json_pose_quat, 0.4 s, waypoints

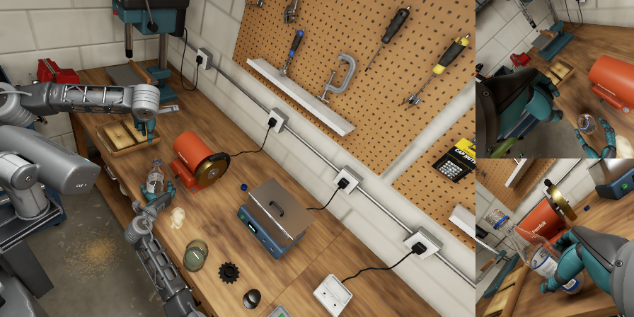R 576 121 90, 48 84 -26, 87 -50 -2, 88, tips 15 -5 124, 21 98 125, 4 98 126, -12 99 122. L 585 181 310, -2 -15 -99, -49 -86 14, 32, tips 15 -23 124, 24 -70 126, 6 -70 126, -10 -40 66. Base. Camera 82 -360 1002, 67 26 -70, 56 -79 24
{"right": {"position": [0.576, 0.121, 0.090], "rotation": [0.312, -0.690, -0.391, -0.523], "gripper": 0.088, "thumb": [0.015, -0.005, 0.124], "index": [0.021, 0.098, 0.125], "middle": [0.004, 0.098, 0.126], "ring": [-0.012, 0.099, 0.122]}, "left": {"position": [0.585, 0.181, 0.310], "rotation": [0.073, 0.964, -0.256, 0.008], "gripper": 0.032, "thumb": [0.015, -0.023, 0.124], "index": [0.024, -0.070, 0.126], "middle": [0.006, -0.070, 0.126], "ring": [-0.010, -0.040, 0.066]}, "base": [0.000, 0.000, 0.000]}

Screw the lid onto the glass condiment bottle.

{"right": {"position": [0.542, 0.064, 0.128], "rotation": [0.284, -0.694, -0.441, -0.493], "gripper": 0.090, "thumb": [0.015, -0.006, 0.124], "index": [0.021, 0.099, 0.125], "middle": [0.004, 0.099, 0.125], "ring": [-0.012, 0.100, 0.122]}, "left": {"position": [0.562, 0.183, 0.330], "rotation": [0.263, 0.926, -0.266, 0.047], "gripper": 0.038, "thumb": [0.015, -0.021, 0.124], "index": [0.023, -0.073, 0.126], "middle": [0.007, -0.072, 0.125]}}
